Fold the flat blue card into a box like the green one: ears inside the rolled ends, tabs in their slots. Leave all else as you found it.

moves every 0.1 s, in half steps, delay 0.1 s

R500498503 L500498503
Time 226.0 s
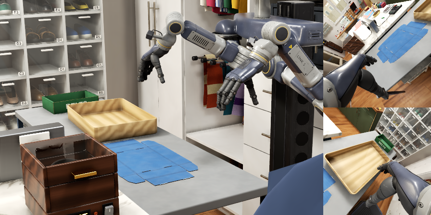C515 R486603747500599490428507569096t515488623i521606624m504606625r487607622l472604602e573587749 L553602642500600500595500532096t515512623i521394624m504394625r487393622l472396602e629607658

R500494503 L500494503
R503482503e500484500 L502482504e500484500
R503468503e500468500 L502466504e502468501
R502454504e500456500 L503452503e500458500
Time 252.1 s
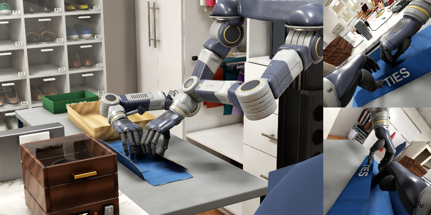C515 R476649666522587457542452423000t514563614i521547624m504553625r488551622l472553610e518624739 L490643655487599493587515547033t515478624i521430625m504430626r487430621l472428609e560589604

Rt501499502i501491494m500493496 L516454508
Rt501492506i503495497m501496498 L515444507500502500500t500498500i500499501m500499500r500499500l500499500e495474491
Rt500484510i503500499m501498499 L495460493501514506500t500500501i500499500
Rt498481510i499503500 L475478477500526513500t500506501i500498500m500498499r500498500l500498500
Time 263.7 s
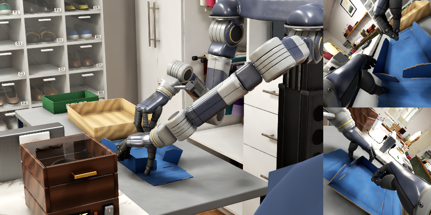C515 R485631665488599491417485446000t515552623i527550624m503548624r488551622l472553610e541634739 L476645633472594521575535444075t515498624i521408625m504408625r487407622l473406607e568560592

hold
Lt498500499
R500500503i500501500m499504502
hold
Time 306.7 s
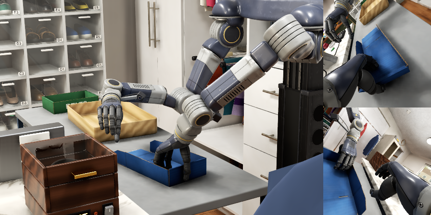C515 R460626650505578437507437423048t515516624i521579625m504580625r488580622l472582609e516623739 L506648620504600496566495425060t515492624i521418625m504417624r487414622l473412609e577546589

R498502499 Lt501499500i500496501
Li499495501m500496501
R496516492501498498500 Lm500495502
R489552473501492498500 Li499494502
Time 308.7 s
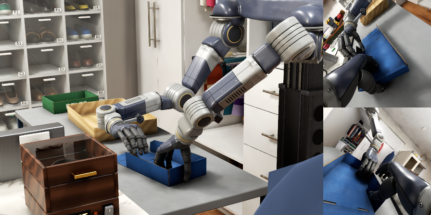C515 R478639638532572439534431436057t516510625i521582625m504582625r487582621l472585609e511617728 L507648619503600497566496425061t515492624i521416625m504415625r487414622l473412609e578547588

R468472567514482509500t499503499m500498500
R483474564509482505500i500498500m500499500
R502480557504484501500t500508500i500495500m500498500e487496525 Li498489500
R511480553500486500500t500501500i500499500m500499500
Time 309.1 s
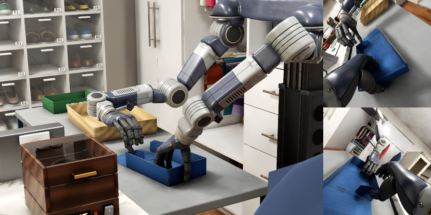C515 R475634650536578448545437436050t515514624i521579625m504579625r487580622l472582609e505613730 L507648619503600497566496425061t515492624i521416625m504415625r487414622l473412609e578547588

R521480553498488499500i500501500m500501500 Li498488500
R540480559m500501500 Lm501494502
R556484564501498498500 Li498488499
R570492566i500501500
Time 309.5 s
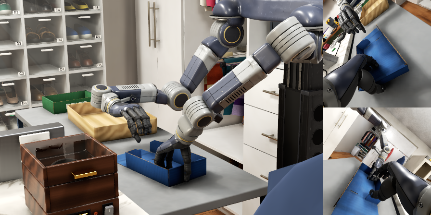C515 R482630663539578450549437440049t515515624i521578625m504579625r487580622l472582609e509618738 L507648619503600497566496425061t515492624i521416626m504415625r487414622l473412609e578547588

R571500562 Li498489499
R558504549 Lm500494502
R541516532 Li499492499
R523540514500504500500 Li500494499m499493502
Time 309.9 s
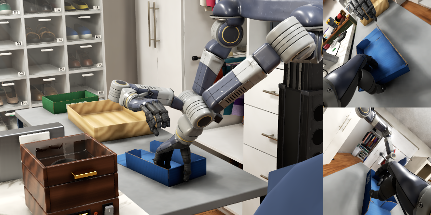C515 R496630675539578451549437439050t515515624i521579625m504579625r487580622l472582609e523628745 L506648619502600497566496425064t515492624i520410625m505415625r487414622l473412609e578547588

R505554497 Li500496500
R484550482501498498500 Li501498500
R469534469501494498500 Li501499500
R462514458 Lt500497500i502500500m499497501
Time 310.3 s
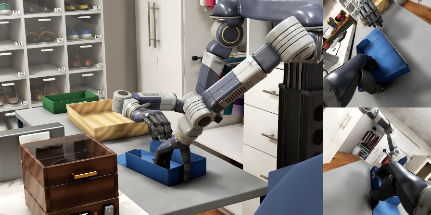C515 R496640674539578451548437439050t515515624i521579625m504579625r487580622l472582609e527630746 L506648620502600497566496425064t515492624i519409625m505416625r487414622l473412609e578547588

R468500450t500499500i500501500m500501500r500501500l500501500 Lt500491500i501504501m499500501
R485496446497500500500 Lt501487499i501507501m499503500r500505500l500505500
R504496446494502498500t499498500i500502500m500502500r500502500l500502500 Lt500489500i501506501
R517496454494502495500t499498500l500501500 Lt500492500i501505501
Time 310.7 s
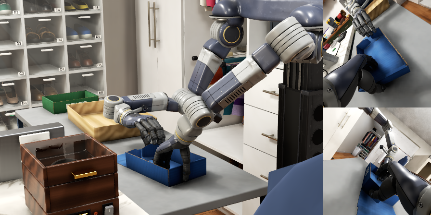C515 R491640662540577450548436440051t516513624i521580625m504580625r487580622l472583609e518625741 L506648620502600497566496425061t515490624i520410625m504417625r487417622l473415609e578547588

R527498468494500495500t499497500i500502500m500502500r500502500l500502500 Lt500494500i501504501m500501501
R532500480494500495500t499498500 Lt500495500i501503501m500500501
R532500490493500496500 Lt500496500
R531500497 Lt500497500m500499501
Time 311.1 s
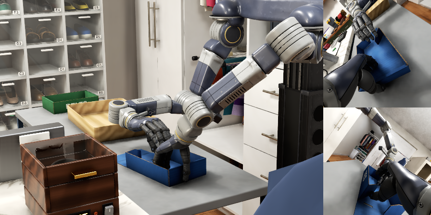C515 R497640656543573447546432443057t515510624i521582625m504582625r487582621l472585609e521626738 L506648620502600497567497425061t515491625i520410625m504418625r487419622l473417609e578548588

R523500501t500501500 Lt500498500i501502500m500499500
R512502502
R493496512503500500500t501503500i500499500r500497500l500497500e492498509
R463482535511500506500t501513499i500493499m500497499
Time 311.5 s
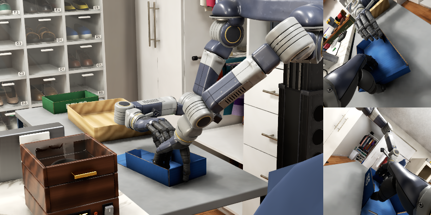C515 R501640656543572446546431444057t514510624i521582625m504582625r487582621l472585609e525628739 L506649620502600497567496425062t515491625i520410625m504418624r487419622l473417609e578548588

R436474548515500513500t502524497i500487499m500493499r500497500l500496500 Li501502501
R421480548518500515500t503536491i499481497m500488498 Lt500498500
R414490541520500517500t500494501i500502501m500498501r500498500l500498500
R413498532520500517500
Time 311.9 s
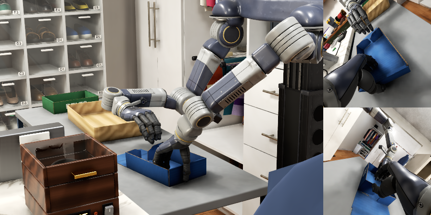C515 R486636666536582455552443436015t517539620i521566624m504573624r487579622l472581609e516624741 L506649620502600497567496426062t515492625i520410625m504418624r487419622l473417609e578548588

R416510532521500515500t498480504i501509501m500503501r500498500l500498500 Li501501501
R424532541521500515500m500501500
R444542542517500514500
R471526525
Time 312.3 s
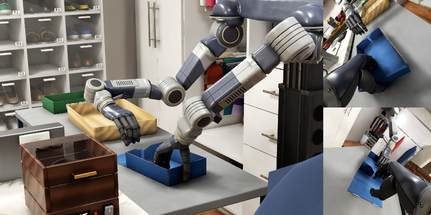C515 R468640674526591469557459429043t515518624i521576625m504576625r487577622l472579609e504614741 L506649620502600497567497425062t515492625i520410625m504418624r487419622l473417609e578548588

R492506506502500504500
hold
hold
hold
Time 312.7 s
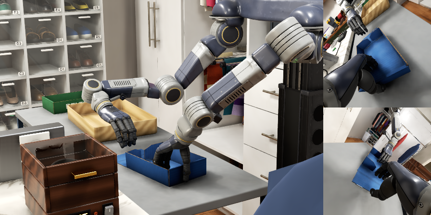C515 R466642676523593471558462428043t515518624i521576625m504576625r487577622l472578609e502613742 L506649620502600497567497426062t515492625i520410625m504418624r487419622l473417609e578548588

Li501502501
R500502497
hold
Lt500497500
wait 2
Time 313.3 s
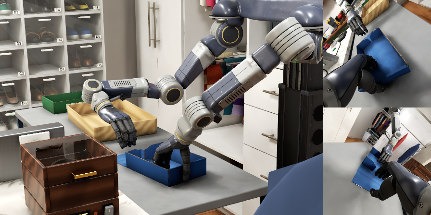C515 R466642676523593471558462428043t515518624i521576625m504576625r487577622l472578609e502612742 L506649620502600497567497426062t515492625i520410625m504418625r487419622l473417609e578548588

R500520500
R501536498
R508528494
R510508488
R514506483
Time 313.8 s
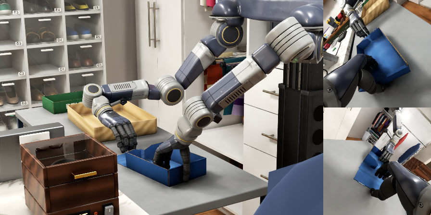C515 R466646676523593470558462428042t515519624i521576625m504576625r487577622l472578609e503613741 L506649620502600497567496426062t515492625i520410625m504418625r487419622l473417609e578548588

R515506482t500498501
R513506485
R513506487500500497500
R510504491t500505500
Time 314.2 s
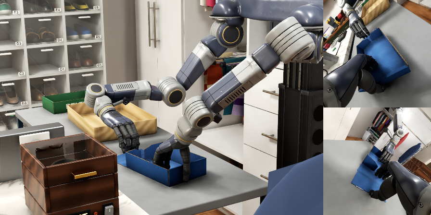C515 R469646673522593471558463428048t515513625i521576625m504576625r487577622l472578609e504614741 L506648620502600497567496426062t515492624i520411625m504418625r487419622l473417609e578548588

R506498492t501508499
R505492494t501510499
R505486494t501512499
R508480494t501515499
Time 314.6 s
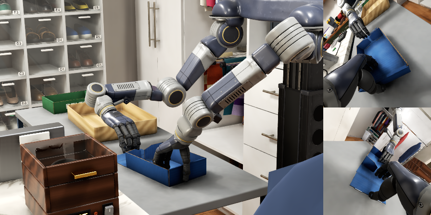C515 R469645672523593471558463427052t514509625i521576625m504576625r487577622l472578609e504614740 L506649620502600498567497426062t515492624i520411625m504418625r487419622l473417609e578548588

R510478491t501517499
R513478485t502518498
R517478480t502520498
R519480477t502522498
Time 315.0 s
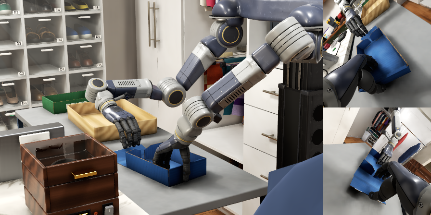C515 R470640671523593471558463427053t514508625i521576625m504576625r487577622l472578609e504614740 L506648620502600497567496426062t515492624i520411625m504418625r487419622l473417609e578548588

R522486474t502523497e503502497 Lt500496500
R524494471t502524497 Lt500495500
R526502469t502524497
R523510475t502515498
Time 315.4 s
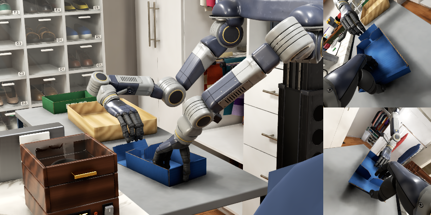C515 R473635667522593471558464427041t515520623i521576625m504576625r487577622l472578609e504614739 L506648620502600497567496426062t515492624i520411625m504418625r487419622l473417609e578548588

R509500489t501504500
R481492526t501498501
R454494558t500494501
R452524561497500497500t500492502
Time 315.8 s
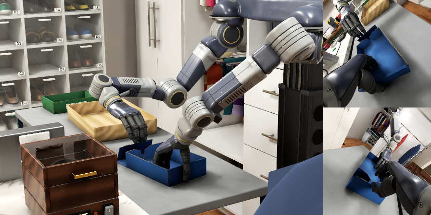C515 R474635666523593471558463428028t516533622i521576625m504576625r487577622l472578609e505615739 L506649620502600498567497425062t515491624i520410625m504417625r487419622l473417609e578548588

R463552545494500495500t499489502
R481540523t499490501
R495514506t499493500
Rt499496500 Lt500497500
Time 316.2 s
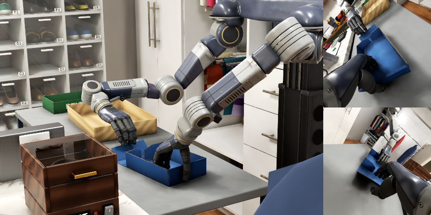C515 R466642676526591468557459429039t516522624i521576625m504576625r487577622l472578609e502612742 L506649620502600497567497425062t515491624i520410625m504417625r487419622l473417609e578548588

Rt500498500
R501502498
R506512492502500501500
R514522483505500504500
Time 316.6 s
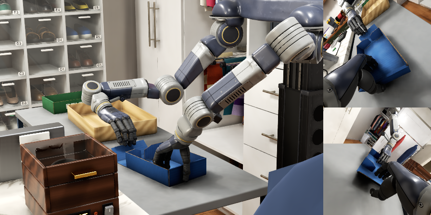C515 R466642676526591468557459429043t515518624i521576625m504576625r487577622l472578609e502613742 L506649620502600497567497425062t515491624i520410625m504417625r487419622l473417609e578548588

R524518471511500509500
R531508463517500514500
R527504465514502512500
R519502474509502508500
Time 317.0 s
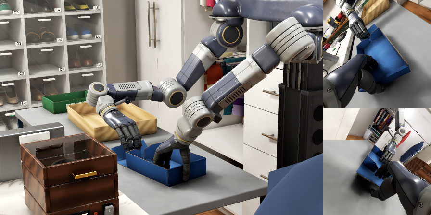C515 R471646670519595476560469426043t515518624i521576625m504576625r487577622l472578609e505615740 L506649620502600497567497425062t515491624i520410625m504417625r487419622l473417609e578548588

R515498482508500506500 Lt500496500
R514494483506500505500
R513490485508500506500
R512486486509500508500
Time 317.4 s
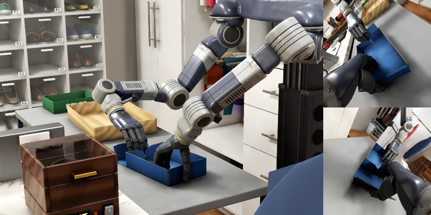C515 R475645666514597482560477424045t515516624i521576625m504576625r487577622l472578609e507616738 L506649620502600497567497425062t515491624i520410625m504417625r487419622l473417609e578548588

R513478485508500506500t500503500
R514472483t500505500i499499500m500499500r500494500l500495500
R515468482498500496500t501511499i499496500m500498500
R516468477491500492500t501516498i500494500m500496500
